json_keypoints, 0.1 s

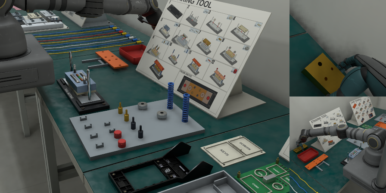R 697 166 16, 0 0 -100, 100 -1 0, 66, tips 13 0 104, 18 79 106, 4 79 106. Base. Camera -3 -984 434, 41 81 -42, 89 -45 1
{"arm": {"points": [696.8, 165.8, 136.5, 653.5, 166.4, 16.5, 740.0, 165.3, 16.4], "thumb": [12.7, -0.4, 104.3], "index": [17.7, 78.8, 105.7], "middle": [3.8, 78.6, 105.5]}, "base": [0.0, 0.0, 0.000]}

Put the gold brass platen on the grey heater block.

{"arm": {"points": [696.8, 165.8, 132.4, 653.5, 165.9, 12.5, 739.9, 165.5, 12.4], "index": [17.6, 78.0, 105.1], "middle": [3.7, 78.5, 105.8]}, "base": [0.1, 0.0, 0.000]}
